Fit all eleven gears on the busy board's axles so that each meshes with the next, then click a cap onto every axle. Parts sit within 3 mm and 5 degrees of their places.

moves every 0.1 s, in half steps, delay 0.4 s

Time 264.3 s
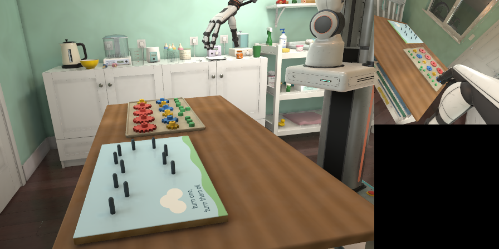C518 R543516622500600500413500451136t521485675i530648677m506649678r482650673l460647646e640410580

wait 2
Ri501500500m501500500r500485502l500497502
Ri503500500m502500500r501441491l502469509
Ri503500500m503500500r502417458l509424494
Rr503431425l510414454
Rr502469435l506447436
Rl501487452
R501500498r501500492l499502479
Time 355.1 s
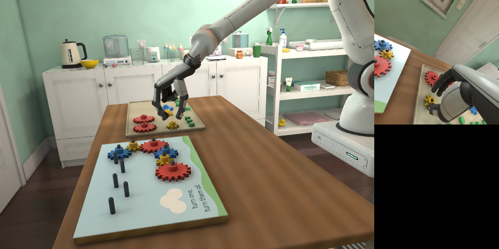C518 R479571500500600500403500525030t521541676i534592678m509592678r486557594l469555585e603460481

R502500500
hold
hold
Rt500504500i500495500m500495500
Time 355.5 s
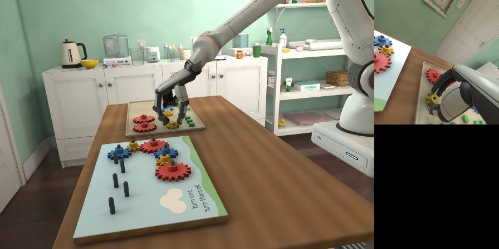C518 R479575501499600500403499524030t521541676i534592678m509592678r486557594l469555585e602460481

hold
Rt500504500i500495500m500495500
Rt500504500i500495500m500495500
Ri500495500m500495500
Rt500504500i500494500m500495500
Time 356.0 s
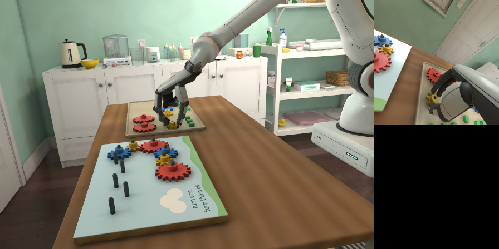C518 R479575501499600500403499524024t521543676i534588678m509588678r486557594l469555585e602460481

Rt500499500i500494500m500501500
Rt500503499i500498499m500499499
Rt501510497i499497498m500496498r500500497l501501497
Rt501513497m500495498r500500496l501501496
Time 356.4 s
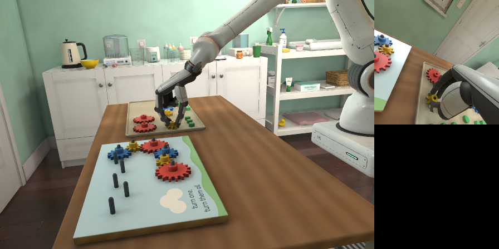C518 R479575501499600500403499524016t522546677i534583678m509584678r486557594l469555585e602460481

R502490500t501509498r500500496l502501496
R502476500t501509497i499495498r500500496l501501496
R500456496m500495498r500500496
R498438490500498500500r500501496l500501497
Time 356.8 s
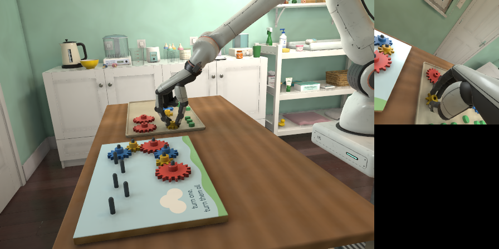C518 R479575501499600500403499524014t521548676i534582678m509583678r486557591l470556582e602460481

R487434471500492500500t501510498r500501496l500501497
R475444443500488500500t502511497i499494498m500495498r500501496l500501497
R466464420500484498500t502513496i498494498m500494497r500501496l500501497
R462480410500482498500t502513496r500501496l500501497
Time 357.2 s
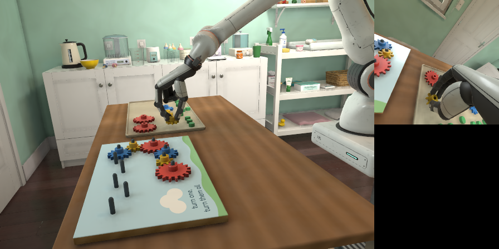C518 R479567500499600500403499524014t521548676i534582678m509583678r486557586l470557578e605459481

R462490408498480500500t502513496i498493498m499493497
R461496406498480500500r499502498l500501499
R460498408498480500500
R462500408498478500500
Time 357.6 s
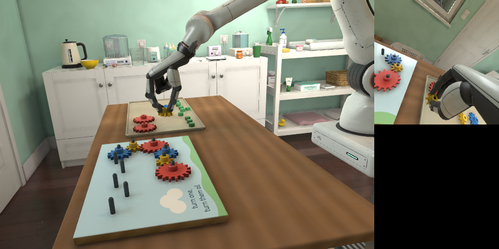C518 R472558484500600501401500513013t522548676i534582678m509583677r486559581l469559574e603460477

R462498410498478502500
R460498408498480502500
R459498406498480502500
R462500408498480502500
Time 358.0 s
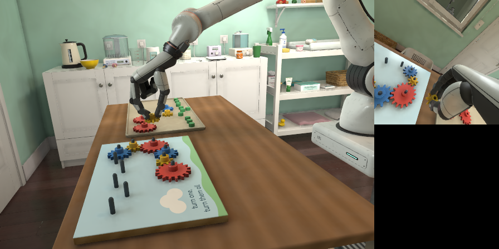C518 R463558464501600501400501497013t522548676i533582678m508582677r486560580l469560572e595464473

R462498410498480502500
R460498412498482502500
R464502420498484502500
R473506435498488502500
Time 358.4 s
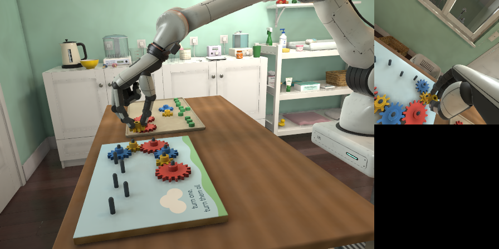C518 R454558443501600501402501481013t522548676i533582678m508582677r486560580l469560572e585471467

R480508455496492502500
R489512475
R496512492
hold
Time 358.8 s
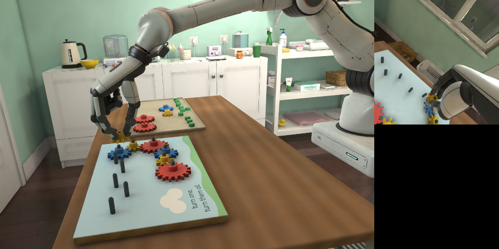C518 R446558426501600501405501470013t522548676i533582678m508582677r486560580l469560572e577481460

hold
R500498502
hold
R502502504500502502500
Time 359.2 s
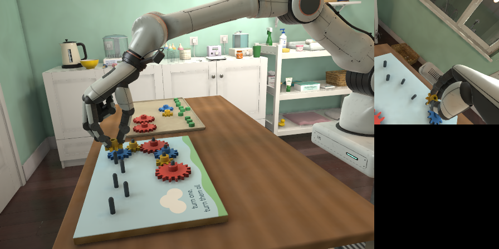C518 R444561422500600500405500468013t522548676i533582678m508582677r486560580l469560572e575484459

R502506508498508502500
R502508508498510502500
R502508506
R502510502500500502500
R502512502
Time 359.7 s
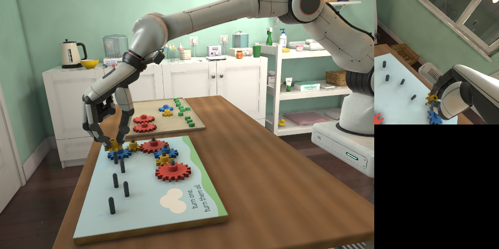C518 R444561423499600500405499470013t522548676i533582678m508582677r486560580l469560572e575483459

R502514502
R502516500
R502520500
R502522502
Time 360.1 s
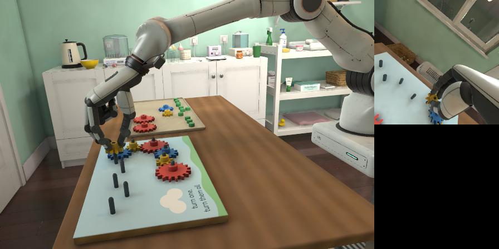C518 R444564423498600499404498473013t522548676i533582678m508582677r486560580l469560572e576483459

R500518502
R500514502t501513497m500494498r500501499
R502510500
R502508500
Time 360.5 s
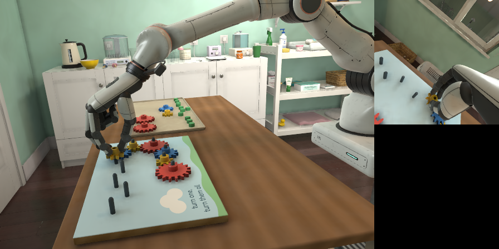C518 R444568423498600499404498473013t522548676i533582678m508582677r486560580l469560572e575484459

R502504502
hold
hold
hold
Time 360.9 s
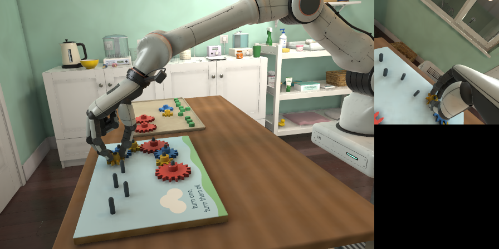C518 R444572423498600499404498473013t521548676i533582678m508582677r486561579l469560572e574484459

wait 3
Rt500507498i499496499m500497499
Rt500499500i500499500m500499500
R502498502i500501500m500501500
Rt500499500i500502500m500502500
Rt500498500i500503500m500503500
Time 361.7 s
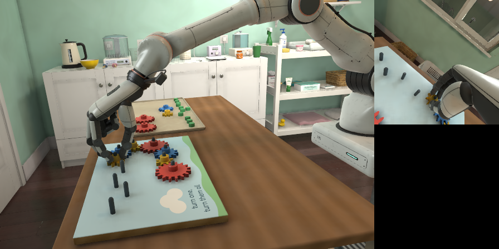C518 R444572423498600499404498473013t521548676i533582678m508582678r486561579l469560572e574484459

Rt500497500i500503500m500503500
Rt500494500i500508500m500508500r500498505l501497503
Rt500496500l500498504
Ri500504500r500496506l501497508
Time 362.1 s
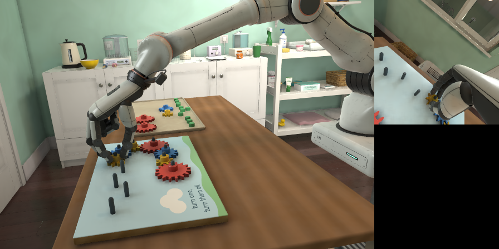C518 R444572423498600499404498473018t521546677i534585678m508585678r486561579l469560572e574484459

Ri500501500r500498507l500500505
R502490502r500499506l501500503
R502476502r500501505l501500502
R502460510r500500503l501500502
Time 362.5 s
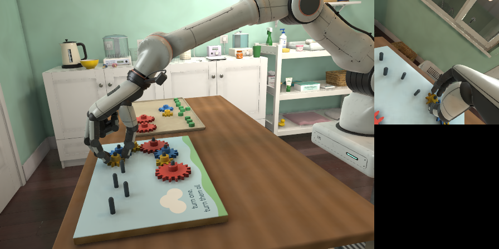C518 R444572423498600499404498473030t521541676i534592678m508592678r486558585l469557577e574484459

R503448526500502500500r500500503l500500502
R507452554500506498500l500500502
R510472582500508498500
R513490598500510500500l501499501
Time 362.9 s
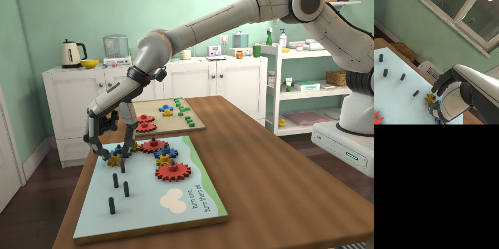C518 R444568424498600499404498473030t521541677i534592678m508593678r486557592l470556582e575483460

R513498602500510500500l501499501
R513498603500512498500
R513498602500512498500
R513498602502512498500
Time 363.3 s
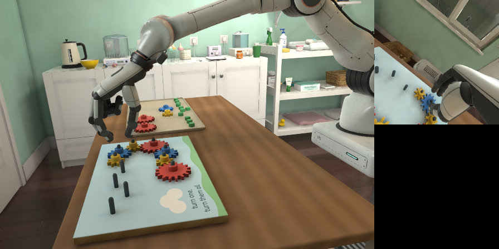C518 R446562440498600499402498478030t521541677i534592678m508593678r486557594l469556584e579477466

R513498604502512498500
R513498602502512498500
R513498602502512498500
R513500600502510498500
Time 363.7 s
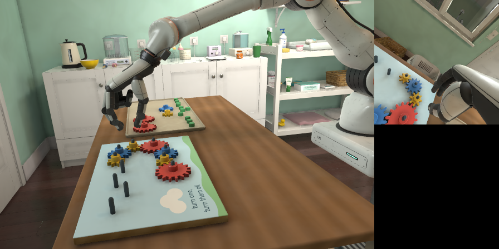C518 R449561462498600499401498487030t521541677i534592678m508593678r486557594l470555584e582474473

R513506598502510500500
R512514584502510500500
R509524566502508500500
R506530540502504500500
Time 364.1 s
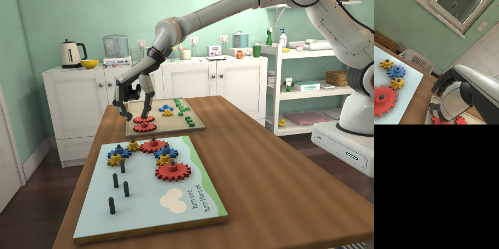C518 R451562484500600499400500496030t521541677i534592678m508593678r486557594l470555584e584472480

R505528518
R502518504
hold
R502498498500502500500
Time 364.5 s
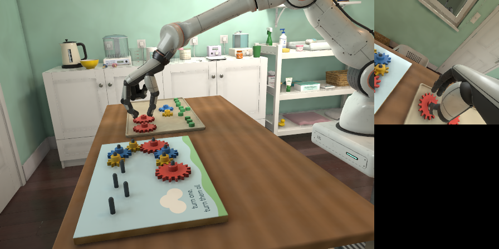C518 R453567499500600500400500501030t521541677i534592678m508593678r486557594l470555584e584473485

hold
R502498500
R502506502
R502520504
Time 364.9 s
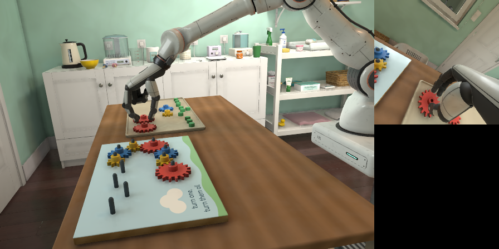C518 R453569500500600500400500502030t521541677i534592678m508593678r486557594l470555584e583474485

R504526504500500502500
R502522502
R502512500
R502506500
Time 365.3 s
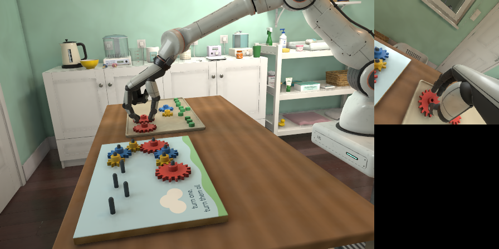C518 R453571500500600500400500502030t521541677i534592678m508593678r486557594l470555584e583474486

hold
R502500500
hold
hold
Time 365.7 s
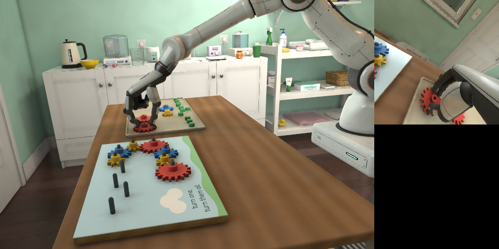C518 R453575500499600500400499502030t521541676i534592678m508593678r486557594l470555584e582475486

Rt500504500i500495500m500495500
hold
Rt500505500i500494500m500495500
Rt500505500i500494500m501495500
Ri500494500m501495500
Rt500505500i500499500m500500499
Rt500501499i500498499m500499499
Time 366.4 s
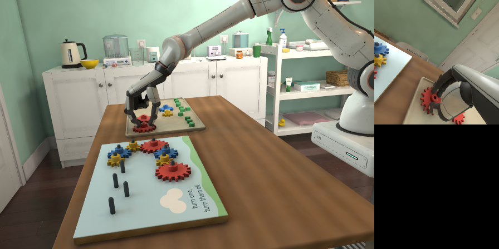C518 R453575500499600500400499502022t521544677i534587678m508588678r486557594l470555584e582475486

Rt501507498i499496498m499496498r500500498l500500499
R502502500t501511497i498492498m500493498r500500496l500500496
Rt501515496i498491498m499492498r500500496l501501496
R502492500r500500496l501501496
R502478500i499492497r500500496l501501496
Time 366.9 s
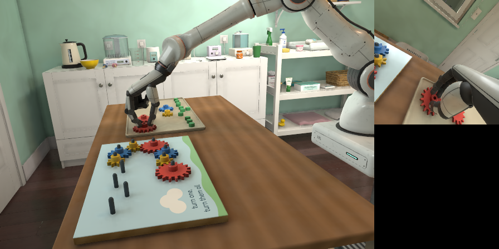C518 R453575500499600500400499502017t521547676i534584678m509585678r486557593l470555584e582475486

R502454496m500494497r500500496
R501432486500498500500r500501496l500501497
R500430462500496500500t503515496r500501496l500501497
R501442430500494500500
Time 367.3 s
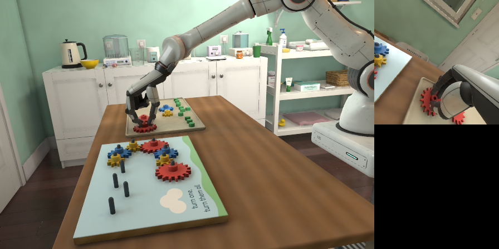C518 R453574500499600500400499502014t520548676i534582678m508584678r486557588l470557579e583474486

R499462404500492498500r499501497l500501497
R499480398502492500500
R501494394500492500500r499502498l500501498
R501498394500490500500
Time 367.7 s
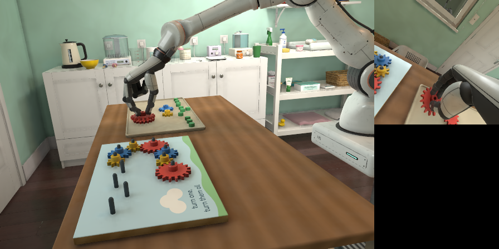C518 R453560492499600499400499500014t520548676i534582678m509584678r486558583l470558575e586471482

R501498394500490500500
R501498394498490498500r500502499
R501498396498490498500
R499498396498490500500
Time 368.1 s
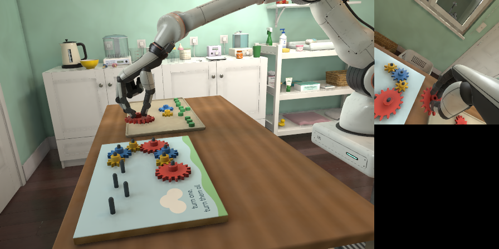C518 R453558469499600501400499493014t520548676i534582678m509584678r486559581l469559572e587470475

R501496396500492502500
R501496394500492500500
R501498394498490500500
R499500400498492500500
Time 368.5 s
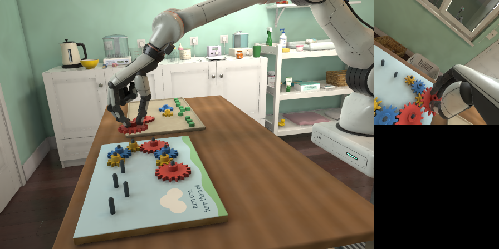C518 R452558446500600500401500486014t520548676i534582678m509584678r486561580l469559572e585472467

R500500408498494500500
R500502424498494502500
R501508446
R501512470
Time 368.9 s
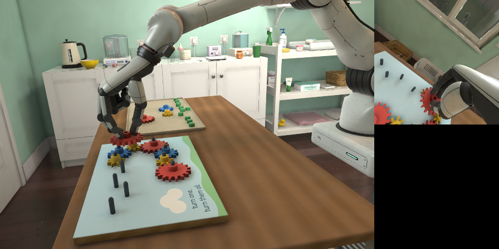C518 R452558423501600501402501480014t520548676i534582678m509584678r486561580l469559572e582476459

R501512488498498500500
hold
R502498500
hold
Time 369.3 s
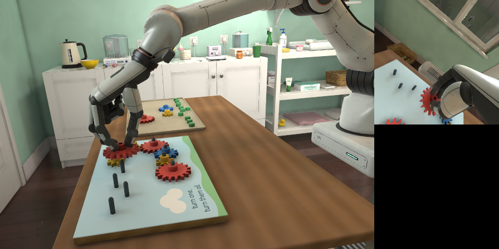C518 R452560410500600501403500477014t520548676i534582678m509584678r486561580l469559572e580479454

hold
R500502504500512500500
R500506506500522502500
R502508504502516502500
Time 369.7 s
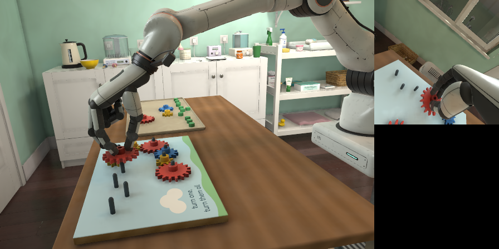C518 R452561409500600500403500476014t520548676i534582678m509584678r486561580l469559572e580480453

R502508502
R500510502t504515496i498493498
R502512502500500500500
R502516502
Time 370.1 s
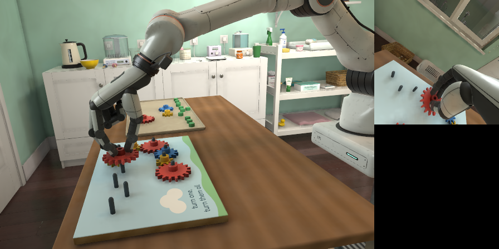C518 R452562410500600500401500487014t520548676i534582678m509584678r486561580l469559572e581479452

R502520502
R502522502
R500518500
R500514500
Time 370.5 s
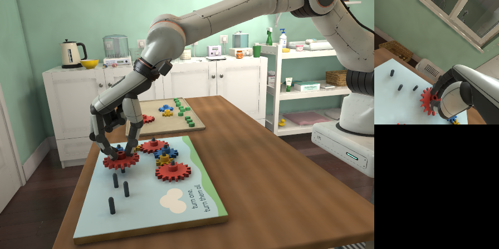C518 R452565410499600501401500487014t522548676i534583678m509584678r486561580l469559572e580480452

R502512502
R502508502
R500506502t502512496m500495498r500501499
Rt502510497i499494498m500496499
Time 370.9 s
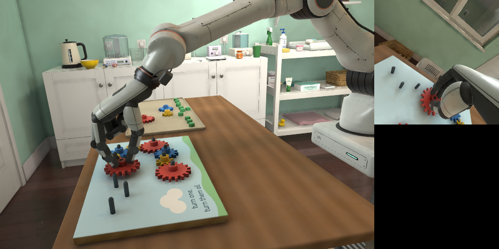C518 R452570410500600501401500487014t521548677i534583678m509584677r486561580l469559572e579481452

hold
hold
Rt501505498i499497499m500498499
R502498500t500501500i499500500m500500499
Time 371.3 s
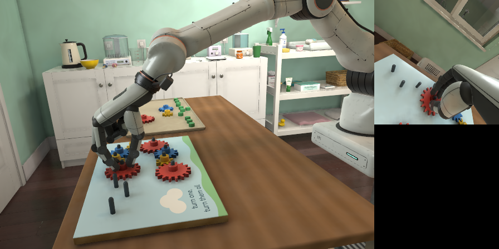C518 R451572410500600501401500487014t521548676i534582678m509584678r486561579l469559572e579482451

Rt500499500i500501500m500501500
Rt500499500i500502500m500502500
R502498502t500498500i500502500m500502500
Rt500498500i500503500m500503500
Rt501494500i500508500m500506500r500497504l501498505
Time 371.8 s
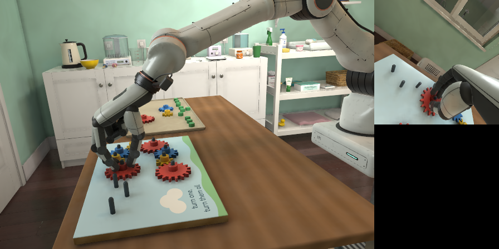C518 R451572409499600501401500487017t521546677i534584678m509585678r486562579l469559572e579482451

Ri500507500r500498504l500498505
Rr500497509l501498508
Rt499500500r500499506l501499506
R502488502t500501500l500500504
R502472502r500500503l500500502
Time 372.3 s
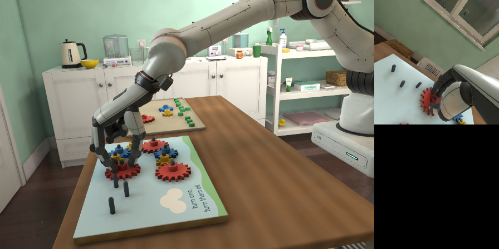C518 R451572410500600501401500487029t521541677i534591678m509591678r486559583l469557576e579482451

R503456516r500500503l500500502
R504448540500502500500r500500503l501500502
R507458568500506500500r500500503l501500502
R512478592500508500500r500499502l501499501
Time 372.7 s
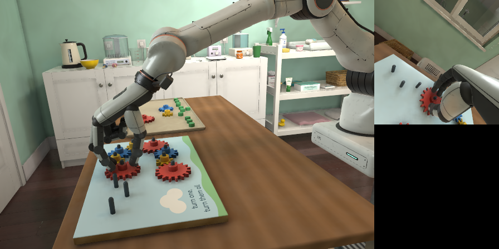C518 R452570410500600501401500487030t521540677i534592678m509592678r486558589l469556582e579481452

R513492607500510498500
R513496609500510498500
R513498611500510500500
R513498611500512500500
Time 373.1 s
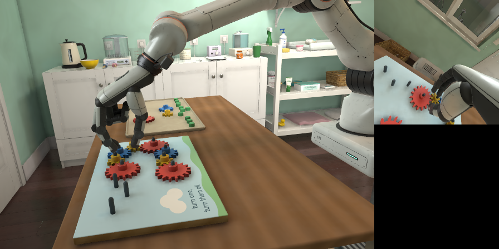C518 R453562423499600501400499491030t521541677i534592678m509592678r486558593l470556584e584475458

R513498609500512498500
R513498607502512498500
R513498609502512500500
R513498611502512500500
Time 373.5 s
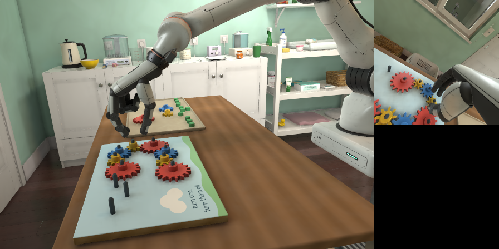C518 R456561447499600500400499499030t521541677i534592678m509592678r486557593l470555584e588469466

R513498609502512500500
R513500607500512498500
R511498608500512498500
R511498608502512500500
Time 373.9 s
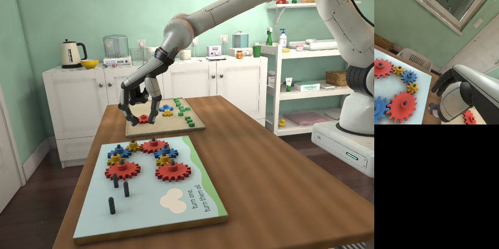C518 R458561471499600500400499508030t521541677i534592678m509592678r486557593l470555584e591467474

R513498607502512500500
R515498607502512500500
R513498607502512500500
R513498609502512500500
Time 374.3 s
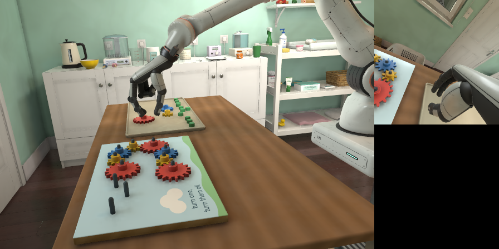C518 R461562495500600500401500517030t521541677i534592678m509592678r486557593l470555584e592466481

R513498609502512500500
R513500607500512500500
R513498607500512500500
R513498609502512500500
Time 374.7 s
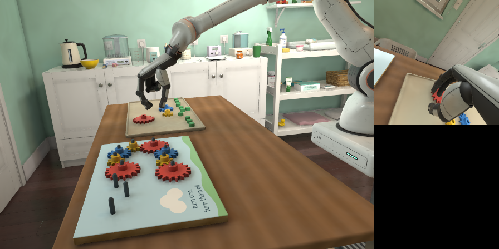C518 R464561519500600500403500526030t521541677i534592678m509592678r486557593l470555584e592467488

R513500607502510502500
R513502604502510502500
R512512590502508500500
R509526568502506500500
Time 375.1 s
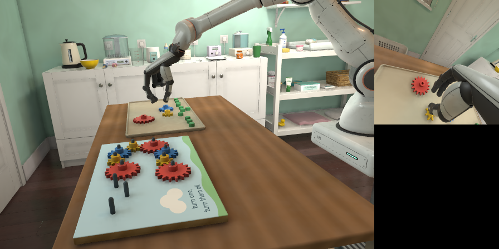C518 R466562542501600499406501534030t521541677i534592678m509592678r486557593l470555584e591470497

R506532544502506502500
R505526518502504502500
R504516502
hold
